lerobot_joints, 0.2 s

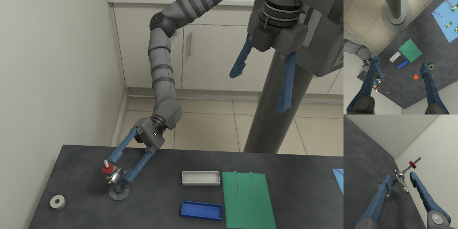R joints 59 21 -99 82 -40 -50 -99, 686 58 887, 86 51 0, 29 -48 83, 56. L joints 109 48 -82 125 -110 125 -138, 376 177 1130, 0 0 -100, -9 100 0, 124. Camera 770 484 1522, -34 -61 -72, -87 49 0
{"right_j1.pos": 58.6, "right_j2.pos": 20.7, "right_j3.pos": -98.9, "right_j4.pos": 81.9, "right_j5.pos": -40.4, "right_j6.pos": -50.5, "right_j7.pos": -99.4, "right_grip.pos": 46, "left_j1.pos": 108.9, "left_j2.pos": 47.9, "left_j3.pos": -81.9, "left_j4.pos": 125.0, "left_j5.pos": -110.3, "left_j6.pos": 124.9, "left_j7.pos": -138.3, "left_grip.pos": 100}

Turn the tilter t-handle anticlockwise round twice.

{"right_j1.pos": 52.8, "right_j2.pos": 21.4, "right_j3.pos": -90.0, "right_j4.pos": 82.0, "right_j5.pos": -44.5, "right_j6.pos": -44.4, "right_j7.pos": -73.6, "right_grip.pos": 46, "left_j1.pos": 108.9, "left_j2.pos": 47.9, "left_j3.pos": -81.9, "left_j4.pos": 125.0, "left_j5.pos": -110.3, "left_j6.pos": 124.9, "left_j7.pos": -138.3, "left_grip.pos": 100}
